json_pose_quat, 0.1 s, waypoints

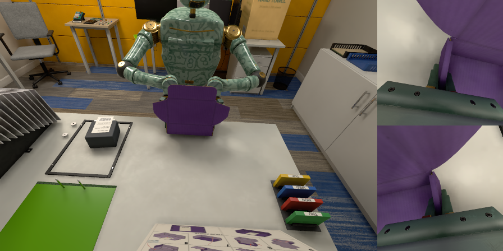R 605 -84 797, 53 0 -85, 1 -100 1, 9. L 588 141 795, 53 0 -85, 2 -100 1, 9. Base. Camera 1256 37 1409, -73 -2 -68, -6 100 4
{"right": {"position": [0.605, -0.084, 0.797], "rotation": [0.004, 0.961, 0.008, 0.276], "gripper": 0.009}, "left": {"position": [0.588, 0.141, 0.795], "rotation": [0.001, 0.961, 0.010, 0.275], "gripper": 0.009}, "base": [0.000, 0.000, 0.000]}

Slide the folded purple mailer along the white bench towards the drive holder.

{"right": {"position": [0.605, -0.084, 0.795], "rotation": [0.010, 0.961, 0.006, 0.277], "gripper": 0.000}, "left": {"position": [0.587, 0.139, 0.795], "rotation": [0.008, 0.962, 0.003, 0.272], "gripper": 0.000}, "base": [0.006, 0.007, -0.012]}
